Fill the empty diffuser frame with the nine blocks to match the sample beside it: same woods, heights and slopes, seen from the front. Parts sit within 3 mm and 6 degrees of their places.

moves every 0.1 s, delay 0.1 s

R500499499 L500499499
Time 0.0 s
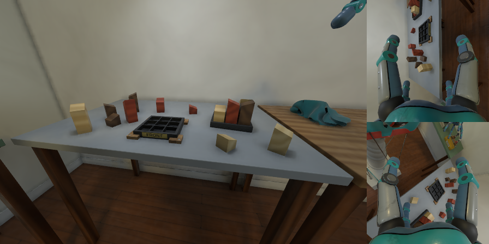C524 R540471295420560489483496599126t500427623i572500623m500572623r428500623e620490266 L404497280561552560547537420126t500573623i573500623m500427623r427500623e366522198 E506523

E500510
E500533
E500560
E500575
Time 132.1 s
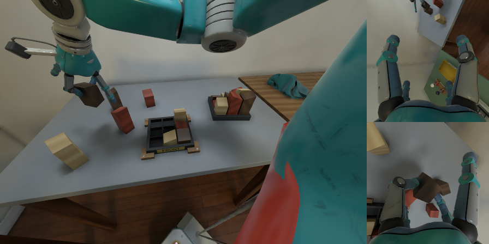C543 R430541329455587521513483598035t500476622i582500620m500525622r418500619e524505332 L396489186490552585592537488126t500573623i573500623m500427623r427500623e430522115 E454543

R531492497517476501500r500500499e536493518
R531495496518476499500i498500501r502500501e533490516
R531496497518476496500i496500502r504500502e530488514
R531498497517477494500r505500502e527487512
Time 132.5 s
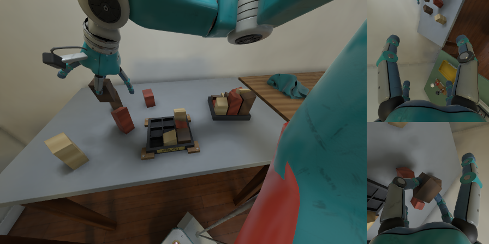C543 R443539328448581526478458588035t500476622i580500620m500525622r420500620e538501339 L396489186490552585592537488126t500573623i573500623m500427623r427500623e430522115 E454543

R531499497516477492500e525484512
R531501497514476489500i498500501r503500501e521481511
R530501497511476487500e518478510
R530501498508476485500
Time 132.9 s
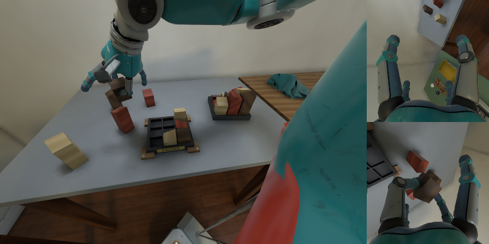C543 R456539327451583525443448563035t500476622i577500621m500525622r424500621e548493343 L396489186490552585592537488126t500573623i573500623m500427623r427500623e430522115 E454543

R529502498505476484500
R527503498500476483500
R526504499497475483500
R524504499494475483500
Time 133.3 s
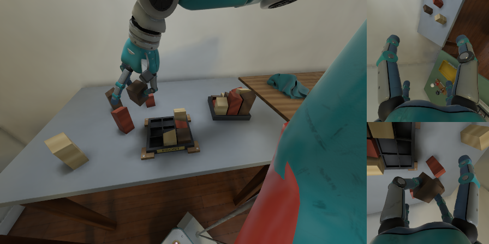C543 R467541326464592514417461540035t500476622i576500622m500525622r424500621e552486346 L396489186490552585592537488126t500573623i573500623m500427623r427500623e430522115 E454543

R523504499490476484500
R521504500487477485500
R521506499486478486500
R519506499485480489500
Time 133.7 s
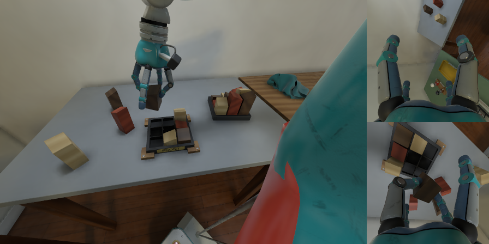C543 R478544325488598487401489507035t500476622i576500622m500525622r424500621e554480347 L396489186490552585592537488126t500573623i573500623m500427623r427500623e430522115 E454543

R516506499485482491500
R512506500487486494500
R509507499490489495500
R506507499494493497500
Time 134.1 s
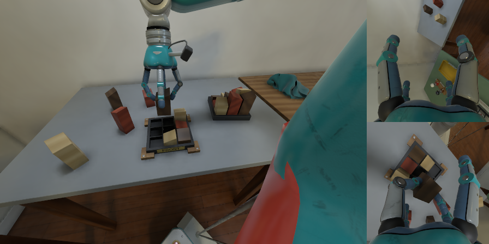C543 R484548325503594467401499487035t500476622i576500622m500525622r424500621e553483346 L396489186490552585592537488126t500573623i573500623m500427623r427500623e430522115 E454543

R503506500
R502503500
R501500500500500500500
hold
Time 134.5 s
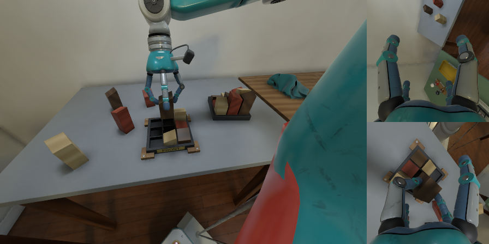C543 R485550325505593465401500484035t500476622i576500622m500525622r424500621e553484346 L396489186490552585592537488126t500573623i573500623m500427623r427500623e430522115 E454543

hold
hold
R500501499
R499505498500499499500
R500510498
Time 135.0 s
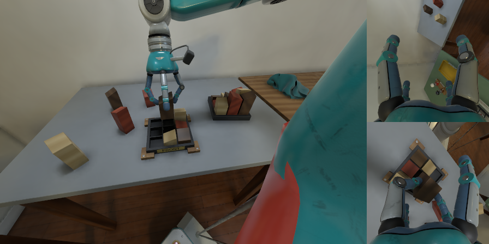C543 R485550325506593465401500484035t500476622i576500622m500525622r424500621e553484346 L396489186490552585592537488126t500573623i573500623m500427623r427500623e430522115 E454543

R500514499
R501519500
R501522500
R500520499
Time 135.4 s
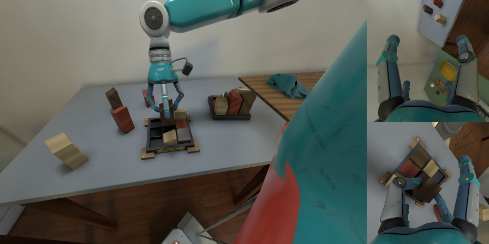C543 R485558324507593465401501483035t500476622i576500622m500525622r424500621e551488345 L396489186490552585592537488126t500573623i573500623m500427623r427500623e430522115 E454543

R500516499
R500513499
R501509500
R500505500
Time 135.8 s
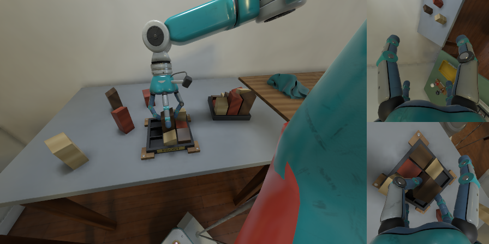C543 R485565324507593465401501483035t500476622i576500622m500525622r424500621e550493344 L396489186490552585592537488126t500573623i573500623m500427623r427500623e430522115 E454543

R500502500
hold
hold
hold
hold
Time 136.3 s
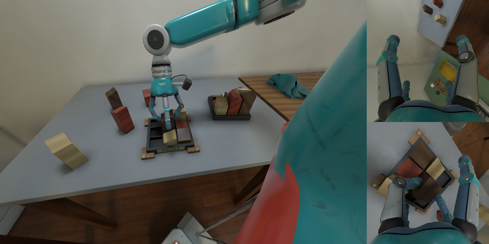C543 R485566324507593465401501483035t500476622i576500622m500525622r424500621e550493344 L396489186490552585592537488126t500573623i573500623m500427623r427500623e430522115 E454543

hold
R501499499
R501500499501501500500
R501502500
R501504500
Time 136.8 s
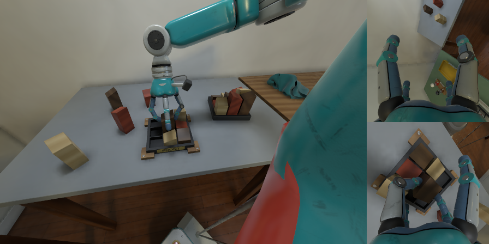C543 R485567324506594466401501484035t500476622i576500622m500525622r424500621e550493344 L396489186490552585592537488126t500573623i573500623m500427623r427500623e430522115 E454543

R501504499
R500504499
R500504500
R500504500
